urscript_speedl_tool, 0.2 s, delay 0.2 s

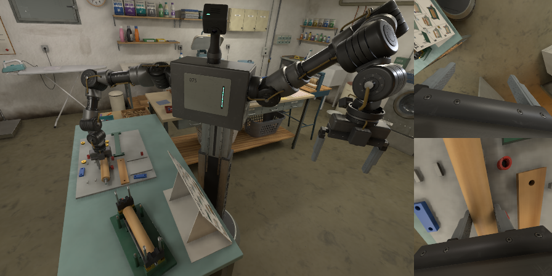R -588 815 963, 0 100 0, 90 0 44, 45. L 362 311 419, 0 100 0, 94 0 -35, 110. Base. Camera 1668, 2 52 85, 100 -5 0

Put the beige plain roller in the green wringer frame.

speedl(in_tool([-0.005, 0.001, -0.070, 0.00, 0.00, 0.00]), a=5) # right
rq_move(185) # right
speedl(in_tool([0.000, 0.000, 0.000, 0.00, 0.00, 0.00]), a=5) # left
rq_move(0) # left
set_base([0.000, 0.000, 0.00])
